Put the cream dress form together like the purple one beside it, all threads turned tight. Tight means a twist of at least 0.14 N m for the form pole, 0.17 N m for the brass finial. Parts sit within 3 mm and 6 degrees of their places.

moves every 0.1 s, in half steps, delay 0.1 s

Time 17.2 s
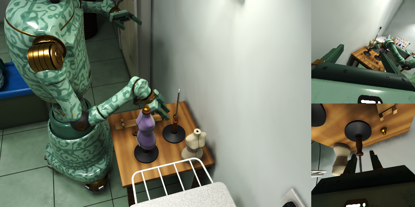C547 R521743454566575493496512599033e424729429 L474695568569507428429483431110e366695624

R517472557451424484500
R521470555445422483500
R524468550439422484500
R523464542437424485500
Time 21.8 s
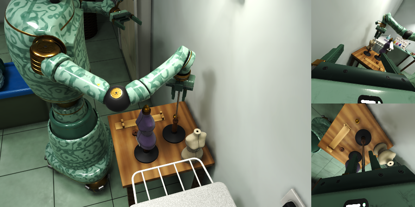C547 R529710448500600501597500475033e470668407 L474695568569507428429483431110e366695624

hold
R502498501500500500467
hold
hold
hold
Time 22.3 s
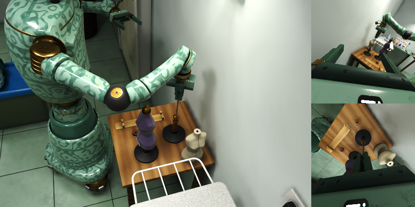C547 R529709448500600501597500475007e470668408 L474695568569507428429483431110e366695624

R500500500500508500500
R500500500500550500500
R500502500500594500500
R500502500500616500500
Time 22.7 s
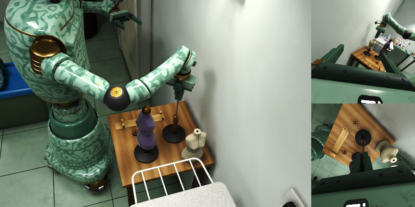C547 R529709448500600501582501443007e470666407 L474695568569507428429483431110e366695624

R498504499500620500500
R498504499500622500500
R498504499500622500500
R497504501500622500500
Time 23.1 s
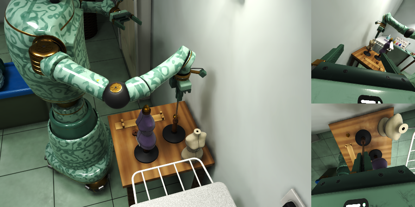C547 R529709448501600501506501400007e470661406 L474695568569507428429483431110e366695624

R497504501500620500500
R497504501500620500500
R499504502500620500500
R499504502500620500500
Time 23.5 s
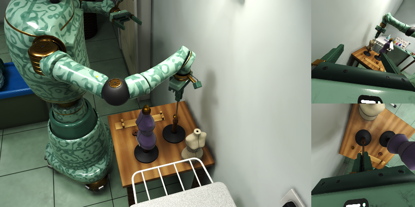C547 R529709448501600501426501433007e470657405 L474695568569507428429483431110e366695624

R498504503500620500500
R499504502500620500500
R499504502500620500500e501472503
R501504503500622500500
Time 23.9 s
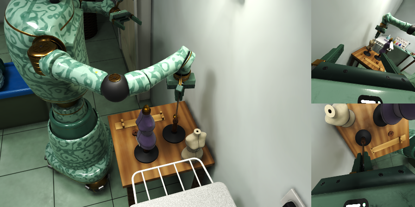C547 R529709448500600501401500516007e470651405 L474695567569507428429483431110e366695624

R501504503500622500500
R501504503500622500500
R502504501500620500500
R502504501500620500500
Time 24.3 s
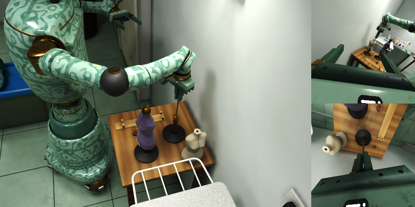C547 R529709448500600501451499587008e470646406 L474695568569507428429483431110e366695624

R502506501500622500500e499468509
R500506500498622499500
R501506498498620499500
R501504498500620500500
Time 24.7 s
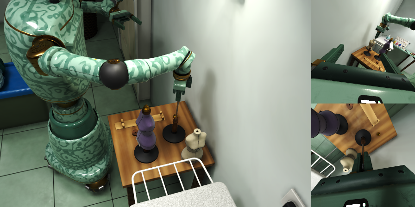C547 R529710448500600501538499592008e470640408 L474695568569506428429483431110e366695624

R501504498500620500500e499482506
R501504498498622499500e500486507
R501502498498612499511
R500502496500570500500
